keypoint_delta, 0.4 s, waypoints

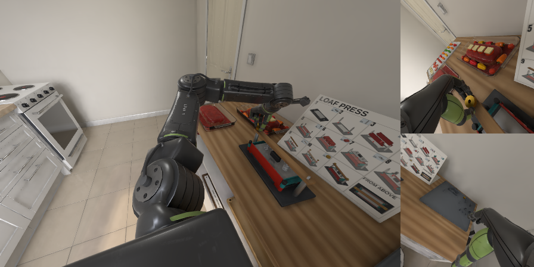R 339 134 -272, 0 100 0, 94 0 33, 96, tips 15 -12 123, 21 106 124, 4 106 125, -12 107 122, -28 104 102. L 285 363 531, 0 100 0, -4 0 -100, 23, tips 15 -28 124, 24 -66 125, 6 -64 124, -10 -41 62, -21 -40 56. Base. Head 71 37. Camera 499, 0 61 80, 100 0 0

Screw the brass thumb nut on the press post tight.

R500500501499500499499500499t500500500i500500500m500500500r500500500l500500500 L501501500480500526519500477t502490497i499507498m500504499r500499495l500499497 B500500500
